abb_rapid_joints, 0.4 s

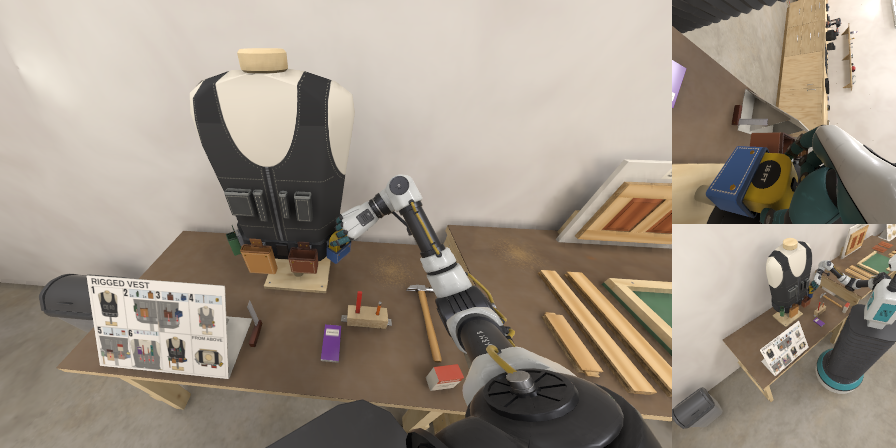R joints 31 37 97 89 -97 -103, 524 -271 334, 59 29 -76, -41 91 2, 38, tips 16 12 124, 16 84 126, 6 45 62, -10 43 56, -22 41 51. Torso joints 408. Base. Head -25 39. Camera 74 -42 802, 70 -33 -64, -42 -91 0
MoveAbsJ [31.1,36.9,97.3,88.9,-96.7,-103.2], vmax, fine, tool0;
g_MoveTo 37.6;
Set_thumb [16.0,12.0,124.4];
Set_index [16.1,84.2,125.6];
Set_middle [6.4,44.9,62.3];
Set_ring [-10.4,43.0,55.6];
Set_little [-21.9,41.5,50.7];
Set_torso [408.3];
Set_base [0.0,0.0,0.0];
Set_head [-25.1,38.9];

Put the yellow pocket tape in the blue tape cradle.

MoveAbsJ [30.3,36.3,96.7,88.1,-96.3,-104.4], vmax, fine, tool0;
g_MoveTo 22.6;
Set_thumb [16.8,38.9,119.4];
Set_index [17.8,57.1,121.4];
Set_middle [6.5,45.0,62.3];
Set_ring [-10.6,43.2,55.2];
Set_little [-21.1,40.6,51.4];
Set_base [0.0,-0.1,0.0];
Set_head [-25.2,38.9];
